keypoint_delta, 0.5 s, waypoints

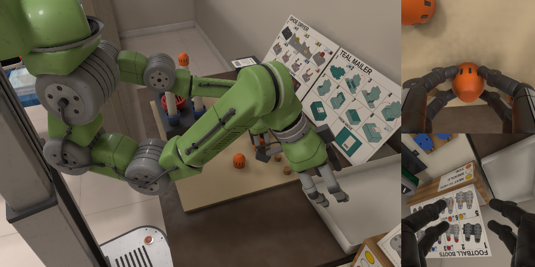R 225 473 391, 56 82 -11, 18 0 98, 60, tips 18 -38 147, 18 38 147, -18 38 147, -18 -38 147. L 180 800 865, 17 99 3, -16 0 99, 25, tips 19 20 145, 18 -21 146, -18 -20 145, -18 20 145. Base. Camera 839, -4 65 76, 100 6 0

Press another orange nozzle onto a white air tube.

R500500500499500496501500505t500500500i500500500m500500500r500500500 L496472502502500485497500515t499477490i500534483m500533484r500466483 B500500500
